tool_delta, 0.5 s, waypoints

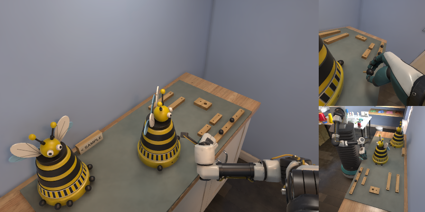R 179 844 735, -18 90 39, 61 -20 77, 18, tips 15 30 124, 24 63 125, 6 64 125, -10 42 56, -22 42 51. Base. Camera 928, -1 63 77, 100 1 0

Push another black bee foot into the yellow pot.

R498391515518532558485t501511497i499493498m500495498r500499501l500500500
